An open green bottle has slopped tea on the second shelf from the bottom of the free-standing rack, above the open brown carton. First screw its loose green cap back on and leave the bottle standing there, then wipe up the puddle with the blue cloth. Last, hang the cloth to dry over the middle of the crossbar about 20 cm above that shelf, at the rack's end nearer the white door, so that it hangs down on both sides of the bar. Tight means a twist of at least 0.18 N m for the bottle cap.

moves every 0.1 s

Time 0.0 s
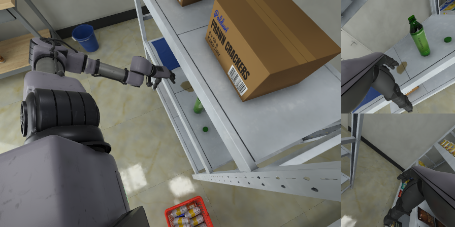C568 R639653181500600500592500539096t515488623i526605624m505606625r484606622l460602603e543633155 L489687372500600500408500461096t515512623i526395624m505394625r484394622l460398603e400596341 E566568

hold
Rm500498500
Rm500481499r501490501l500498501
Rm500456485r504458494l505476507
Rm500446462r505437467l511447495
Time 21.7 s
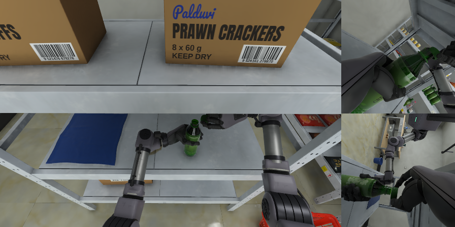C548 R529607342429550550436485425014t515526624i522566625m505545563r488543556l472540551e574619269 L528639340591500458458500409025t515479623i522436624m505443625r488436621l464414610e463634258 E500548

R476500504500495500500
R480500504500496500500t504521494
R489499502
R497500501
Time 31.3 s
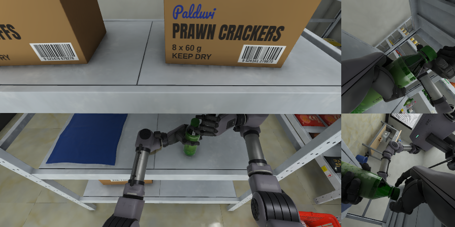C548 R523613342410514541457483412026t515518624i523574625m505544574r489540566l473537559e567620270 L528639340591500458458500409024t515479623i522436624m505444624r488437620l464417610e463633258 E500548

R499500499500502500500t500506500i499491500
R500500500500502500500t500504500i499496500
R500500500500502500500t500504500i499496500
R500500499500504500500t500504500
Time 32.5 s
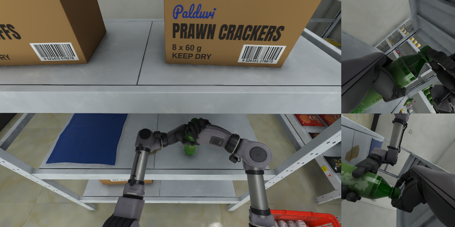C548 R522613341473515595404483476013t514526624i522565625m505544568r489540560l473538555e567648239 L528638340591500458458500409024t515479623i522436624m505444624r488437620l464417610e463633258 E500548

R494500498501534500500t503513497i499487497m500500497r500501497l500501498
R494500499501533500500t503509498i499491498m500500497r500501497l500501498
R495499500501529500500t502508498i499493498m500500497l500501498
R496499500500524500500t502507498m500501498r500501499
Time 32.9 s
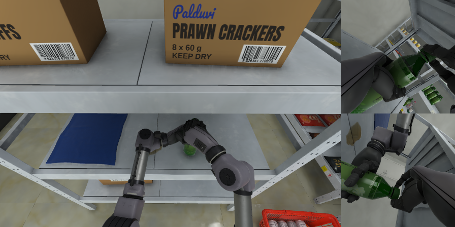C548 R521613341518514597404483520015t515524624i522566625m505544564r488541557l473539552e551653228 L528638340591500458458500409024t515479623i522436624m505444624r488437620l464417610e463633258 E500548

R498500500500514500500t501510498i499491497r500502499l500501499
R499500500500505500500t502516497i499486496r500501500
Rt502524493i498479492l500501500
Rt503527491i498476490l500501500
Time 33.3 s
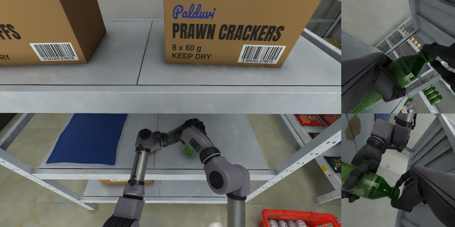C548 R521613341526514596406483528015t514525624i522565625m505545563r488542556l472540552e543654225 L528638340591500458458500409024t514479623i522436624m505444624r488437620l464417610e463634258 E500548

Rt502519495i498482494
Rt501506499i499494499
R501499500500497500500t501499500i500501500l500499500
R502500500500489500500t500499500 Lt503470493i499516495r500505498
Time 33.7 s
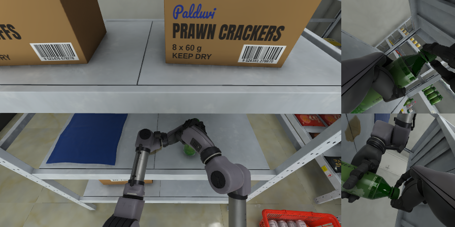C548 R521613341522514597405482524017t515524625i522567626m505545563r488542556l472540552e545654226 L528638340591500458458500409024t514479623i522436624m505444624r488437620l464417610e463633258 E500548

R503500500500480499500t500499500i500501500
R506501500500470499500t500499500
R507501501499464500500t500497500i500503500
R508501503499459500500t500494500i500506500m500499503r500499503l500499502
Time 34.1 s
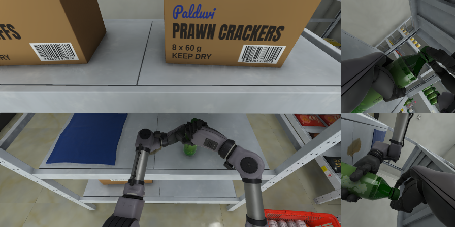C548 R522613341477515596404483479021t514521625i522569626m505545563r488542557l472539552e562651234 L528639340591500458458500409024t515479623i522437624m505444624r488437620l464417610e463633258 E500548

R508501505500455500500i501507500m500499507r500499505l500499505
R507500505500456501500m500499507r500498506
R506499506500459501500m500500506r500499505l500499505
R504499505500463500500i500501500m500500504r500499504
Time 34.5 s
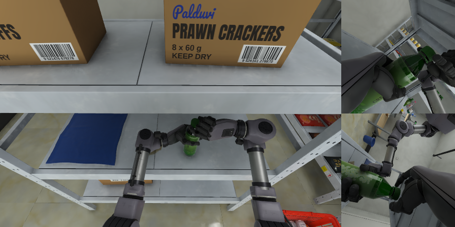C548 R523613342425513564434483427028t514516625i523575626m505543572r489540564l473538558e569636255 L528639340591500458458500409024t515480623i522437624m505444624r488437620l464417610e463634257 E500548

R503499505500468500500t501500500m500500503r500500503
R501500503499476499500l500500501
R499500501499489499500
hold
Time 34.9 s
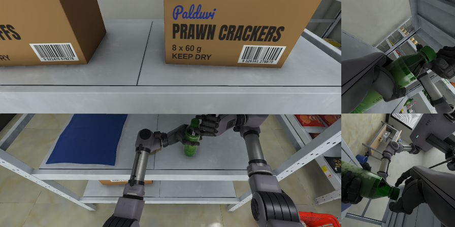C548 R523613342410513541457483411028t515516625i523576626m505543574r489540566l473537559e567621270 L528639340591500458458500409024t515480623i522437624m505444624r488437620l464417610e463634257 E500548

hold
R500500500
Rt500504500i500497500
R500500500500501500500t500507500i500493500
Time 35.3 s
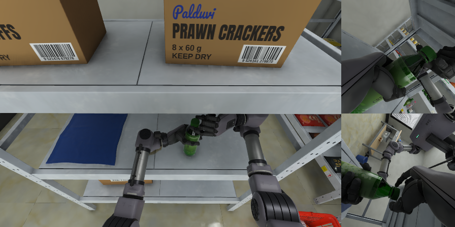C548 R523613342410514541457483412025t515518625i523574626m505543574r489540566l473537559e567621270 L528639340591500458458500409024t515480623i522437624m505444624r488437620l464417610e463633258 E500548

Rt500510500i499491500
R500500499500502500500t500511500i499490500
R500500499500502500500t500503499i500496499
R500500499500502500500t501515495i499484494m500500498r500500498l500500499
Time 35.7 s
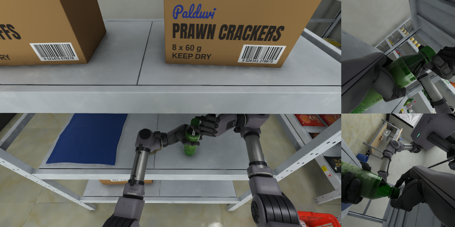C548 R523613342411514544454483413016t515524625i522567626m505543574r489540566l473537559e567622269 L528639340591500458458500409024t515480623i522437624m505444624r488437620l464417610e463633258 E500548

R499501500500506500500t503530489i498472488m500500497r500500497l500500497
R498501499500514500500t504537484i497466483m500500497r500500497
R498501496500522500500m500500497r500500497l500500498
R497500495500529500500t506537484i497465482m500500497r500500497l500500498
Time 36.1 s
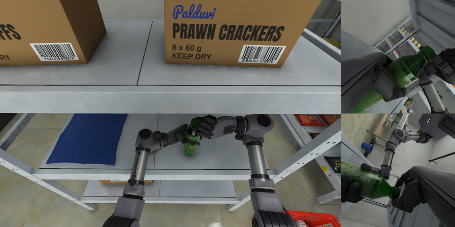C548 R523613342425515565434483427012t513527624i522566625m505544570r489540562l473537556e569632260 L528639340591500458458500409024t515480623i522437624m505444624r488437620l464417610e463633258 E500548

R496500495500533500500t506536485m500500497r500500497l500500498
R495500496501534500500m500500497r500501497l500500498
R495500496501534500500
R494500497501533501500t507537484m500500497r500501497l500501498
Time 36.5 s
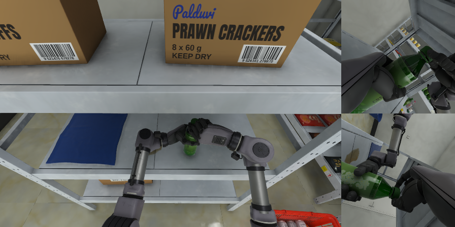C548 R522613341466515593407483469013t513526624i522565625m505544566r488541558l473538554e568646241 L528638340590500457457500410024t515480623i522437624m505444624r488437620l464417610e463633258 E500548

R494500498501534500500
R494500499501534500500
R495500500501533500500i497467484m500501498r500501499l500501499
R495500500501529500500
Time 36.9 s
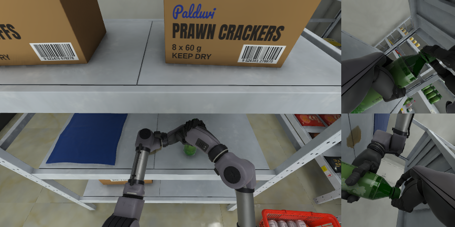C548 R521613341513514598403482515013t513525624i522563624m505544563r488542556l473539552e554653229 L529638340590500457457500410024t514480623i522437624m505444624r488437620l464417610e463633258 E500548

R497499500500520500500
R499499500500511499500t508539483i498469485l500501499
hold
Li500514496r499504498
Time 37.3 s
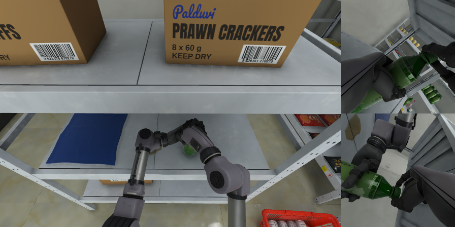C548 R522613341525513596405482528013t514526624i522563624m505545563r488543556l472540551e544654225 L528638340590500457457501410024t513480623i522438623m505445624r488437620l464417610e463633258 E500548

hold
Rt504523493i499482494 Lt502482497i500508498m500507497r500502499
Rt500502500i500498500 Lt500498500i500501500m500501500r500501500
R499499499t500499500i500500499 Lt500501500i500499500m500499500r500500501l500499500
